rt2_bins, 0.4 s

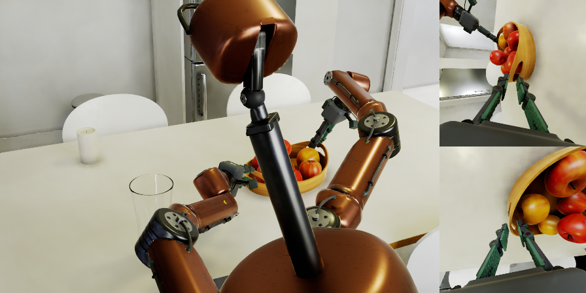R 332 -963 820, 43 -12 -89, 35 94 4, 24. L 471 -624 832, -6 -94 -35, 19 33 -93, 22. Camera 5 773 1618, 34 -84 -43, -93 -37 0

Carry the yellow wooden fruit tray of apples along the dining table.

0 128 128 128 128 128 128 254 128 128 128 128 128 128 207
